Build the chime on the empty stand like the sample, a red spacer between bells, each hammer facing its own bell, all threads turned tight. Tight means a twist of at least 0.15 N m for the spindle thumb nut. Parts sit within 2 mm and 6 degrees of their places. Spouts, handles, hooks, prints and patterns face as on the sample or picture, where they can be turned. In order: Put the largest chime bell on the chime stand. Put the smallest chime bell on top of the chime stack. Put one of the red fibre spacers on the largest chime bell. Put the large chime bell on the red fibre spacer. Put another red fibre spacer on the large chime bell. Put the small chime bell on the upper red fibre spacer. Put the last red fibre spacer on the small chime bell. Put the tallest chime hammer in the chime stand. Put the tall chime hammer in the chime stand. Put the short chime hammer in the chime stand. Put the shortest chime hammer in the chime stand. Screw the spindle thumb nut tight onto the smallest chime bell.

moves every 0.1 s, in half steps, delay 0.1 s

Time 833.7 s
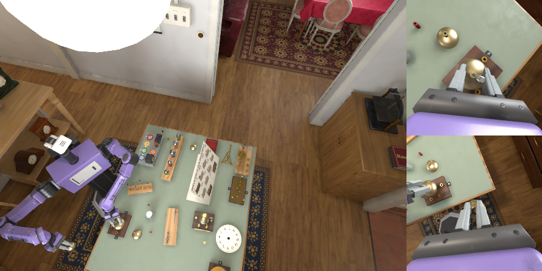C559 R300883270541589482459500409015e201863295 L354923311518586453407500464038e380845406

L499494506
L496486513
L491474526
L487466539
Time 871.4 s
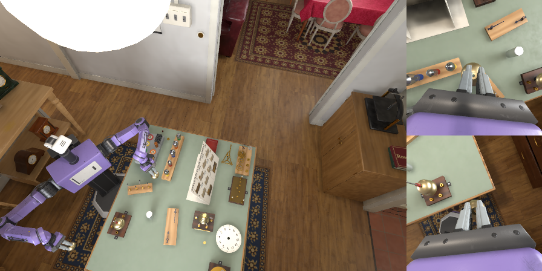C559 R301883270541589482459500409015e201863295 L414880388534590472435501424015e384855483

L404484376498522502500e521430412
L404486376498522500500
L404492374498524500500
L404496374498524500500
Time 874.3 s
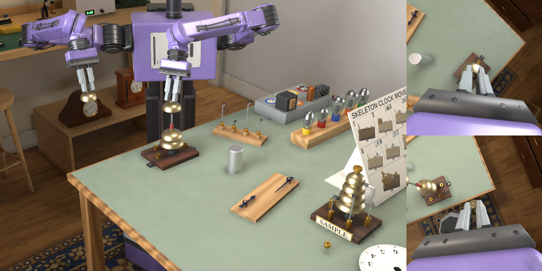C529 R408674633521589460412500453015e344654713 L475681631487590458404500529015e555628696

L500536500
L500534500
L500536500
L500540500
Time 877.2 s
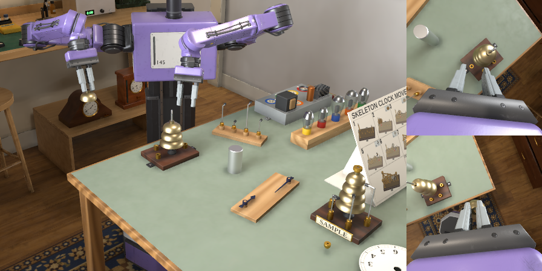C529 R408674633521589461412500453015e344654713 L492691648494590456401500512038e572628704

L638482564506452500500
L639484563506452500500
L642488562506452500500
L643490561503452500500
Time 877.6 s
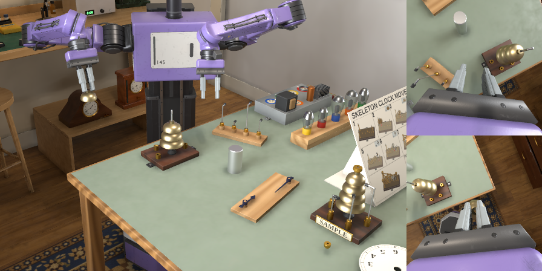C529 R408674633521589461412500453015e344654713 L514688658505591458401499487038e586628718

L642492562503452500500
L643492564504452501500
L642494565506452500500
L641496567506450500500
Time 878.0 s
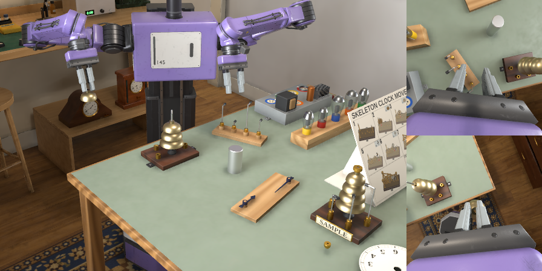C529 R408674633521589460412500453015e344654713 L536686668514591462407499462038e598634736

L638500570506450500500
L637502571504450501500
L634504574504452501500
L634506577504452501500
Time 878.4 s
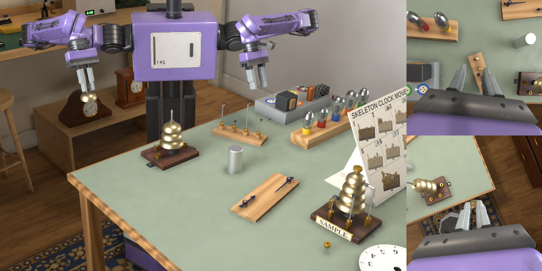C529 R408674633521589461412500453015e344654713 L558686679523592469421499439038e606649753

L632508580504452501500e507644586
L629510583504452501500e492634586
L627512586504450501500e479608588
L625514590504450501500e470578601
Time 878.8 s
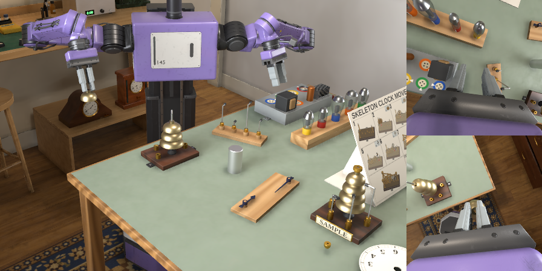C529 R408674633521589461412500453015e344654713 L578687691528593476438499422038e606671767

L624516595504450501500e462546610
L623518596504450501500e457522616
L622518601504450501500e451506617
L619518604504450501500e448504606
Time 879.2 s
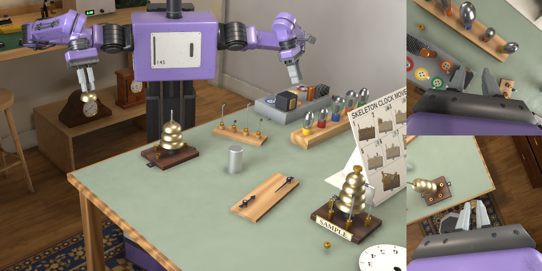C529 R408674633521589461412500453015e344654713 L597690705531594485461499408038e599678785

L615520605503452500500e443508596
L613524608503452500500
L608528610502452501500
L603532613503452503500
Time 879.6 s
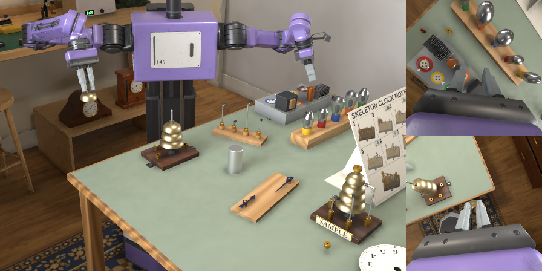C529 R408674633521589460412500453015e344653713 L615693722533594494486499401038e590680799

L599536615502452501500
L595540617502452501500
L591546618502452501500
L586552620502452504500
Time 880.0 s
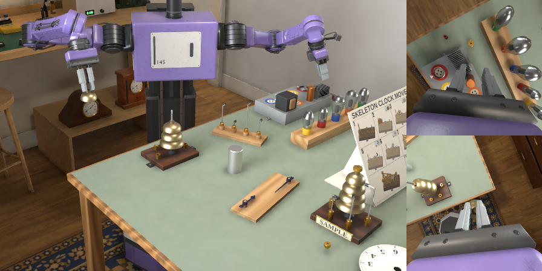C529 R408674633521589461412500453015e344653713 L630699739532595503511499401038e582684807

L582558619500452503500
L576568617500452503500
L570576611500452503500
L559582597502456501500
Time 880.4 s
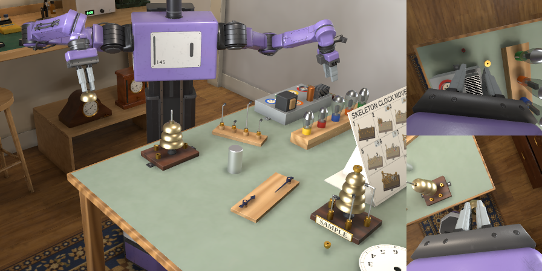C529 R408674633521589460412500453015e344653713 L642709757528595510537499407038e576689810

L548584579502460501500
L533576553502470501500e484522500
L522568532500480500500e491500508
L512550516500488500500e495480515
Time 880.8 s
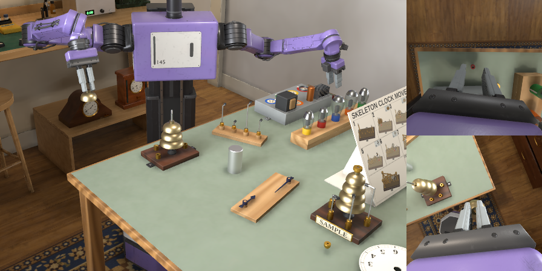C529 R408674633521589460412500453015e344653713 L648721767525596515553500415038e573693810

L506536508e497476516
L500520503e499480510
L500510500
hold
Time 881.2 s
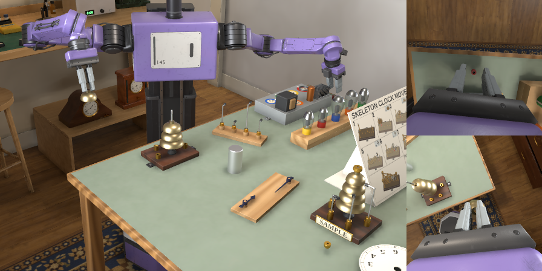C529 R408674633521589460412500453015e344654713 L649725768524596516555500417038e573689812

hold
hold
L500512500e499494504
L500524497e498490506
L500538497e498490506
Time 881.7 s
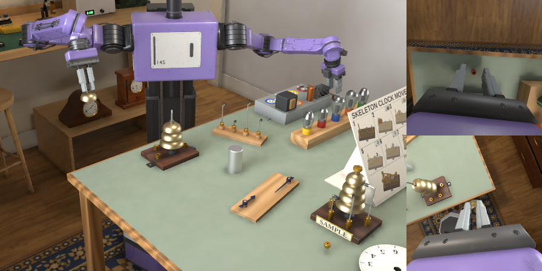C529 R408674633521589460412500453015e344654713 L649725768524596516555500417038e572689812

L498542496e498488506
L500538497e499492504
L498528499e499492504
Le499498502
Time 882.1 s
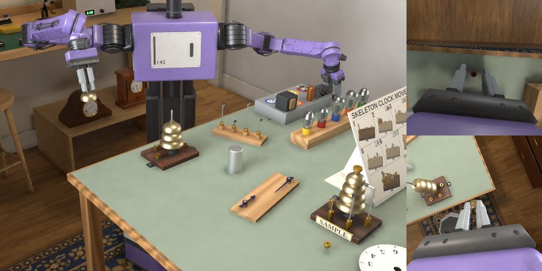C529 R408674633521589460412500453015e344654713 L649732767524596516555500417038e572687813

hold
L500502500
L500502500500500500462
hold
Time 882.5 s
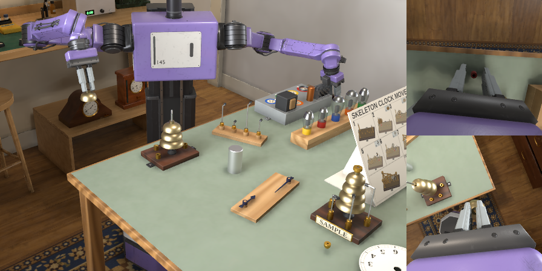C529 R408674633521589460412500453015e344653713 L649733767524596516555500417038e572687813

hold
L500500500
hold
L500494500
L500486500500502500500
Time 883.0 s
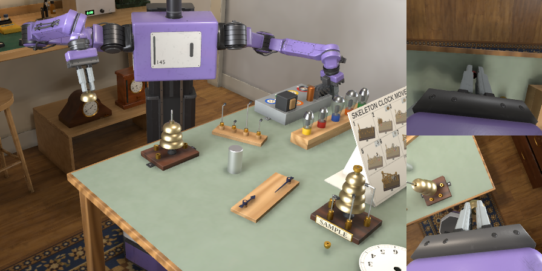C529 R408674633521589460412500453015e344653713 L649733767524596516555500417012e572687813

L498472499500504500500
L495456493500508500500
L488438484500516500500
L480422472500524500500
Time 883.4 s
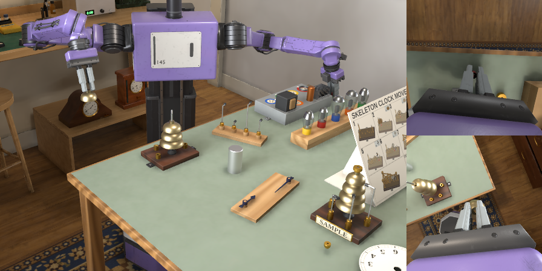C529 R408674633521589460412500453015e344653713 L648727766525596515552500415012e572684814

L465410451500532500500
L456402432500538500500
L444404415500542500500
L437410405502544501500
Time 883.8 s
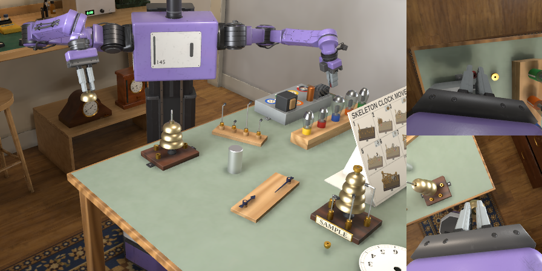C529 R408674633521589460412500453015e344653713 L642712757528596510535500406012e574678815

L430420397502544501500
L425428395502544501500
L422438392499544502500
L416444392499546502500
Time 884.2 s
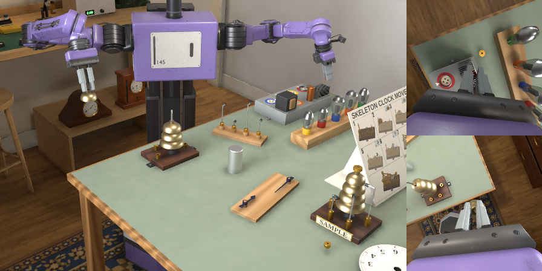C529 R408674633521589460412500453015e344653713 L631700741529596504511501401012e580672811

L412450391499546502500
L407454393500546500500
L403458392500544500500
L400462395499544502500
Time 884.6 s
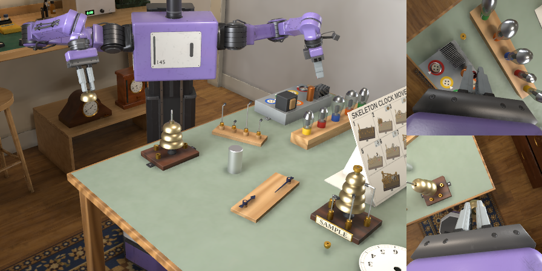C529 R408674633521589460412500453015e344653713 L616692724529596497487501401012e589669804

L396466397499544502500
L395470398499544502500
L391472400499546502500
L387476402499546502500
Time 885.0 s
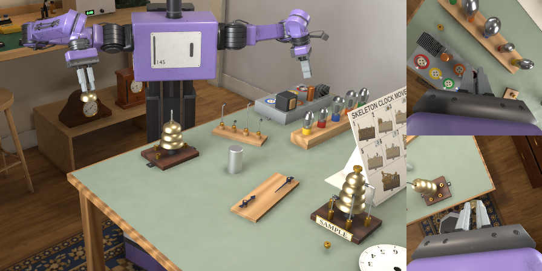C529 R408674633521589460412500453015e344653713 L600687708527596490463501407012e598666790

L384478405499544502500
L382480408500544500500
L379482411500544500500
L378484412499546502500
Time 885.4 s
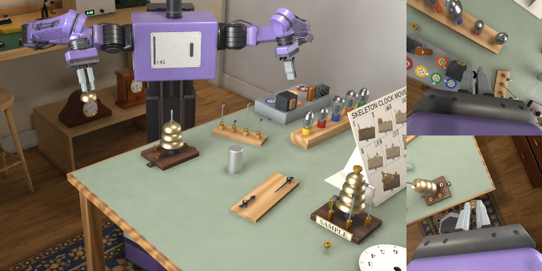C529 R408674633521589460412500453015e344653713 L582684693524596484442501419012e605662771

L375486415499546502500
L374488417499546502500
L371490420499544502500e489474358
L370492421499544502500
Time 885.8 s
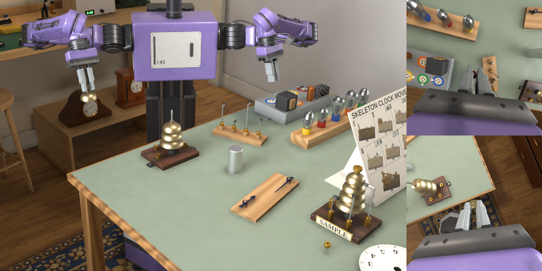C529 R408674633521589460412500453015e344653713 L562681680519596479423501436012e606656749

L367494424499544502500
L366496426499546502500
L365496430499546502500
L365498430499544502500
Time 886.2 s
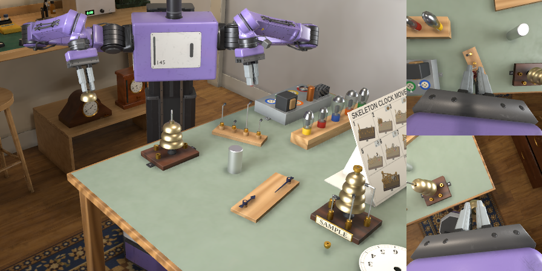C529 R408674633521589460412500453015e344654713 L541681668513596475410501457012e600653727

L363500432499544502500
L362502433499544502500e423498388
L362504433499544502500
L361506435497544503500
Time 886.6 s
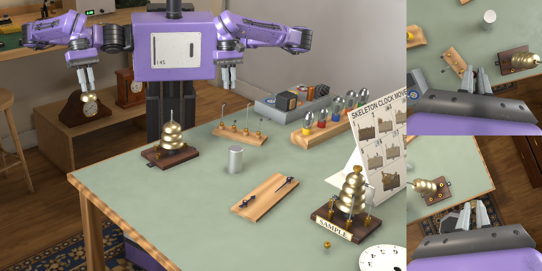C529 R408674633521589460412500453015e344654713 L519681658507596473402501479012e588651708

L362508433497546503500
L364510434499546502500
L365510433499546502500
L368510433497544500500
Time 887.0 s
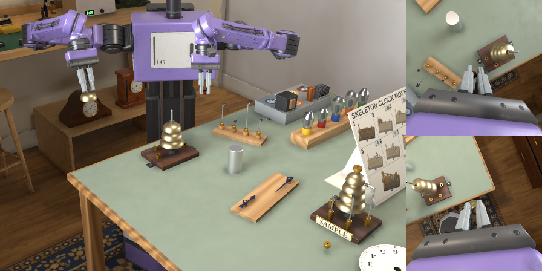C529 R408674633521589460412500453015e344654713 L498682648499596472400500504012e573651695

L379512432497540500500
L395512438497536500500
L421514450499526502500
L448516465497518503500
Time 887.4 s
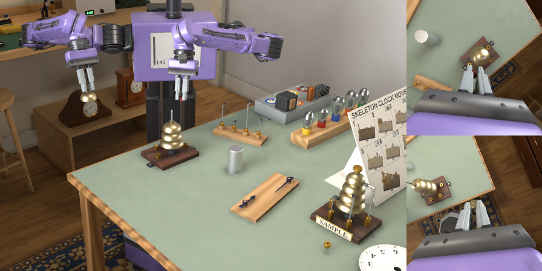C529 R408674633521589460412500453015e344654713 L480684639494596473403501525012e558651688

L473516476
L491516486
hold
hold
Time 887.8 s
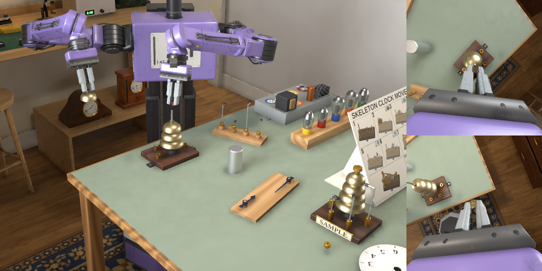C529 R408674633521589460412500453015e344654713 L477686636491596472404500529012e555653687

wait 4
L500500500
hold
hold
L498500496
L496500489
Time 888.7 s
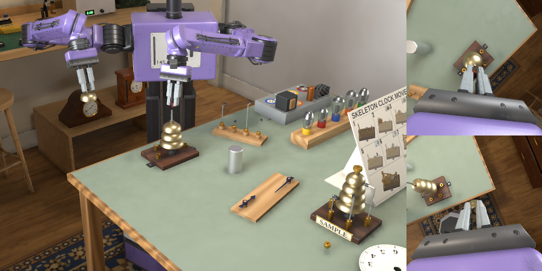C529 R408674633521589460412500453015e344654713 L477686636492596472404500528012e555653687

L494500482
L493502478
L494502482
L495506488
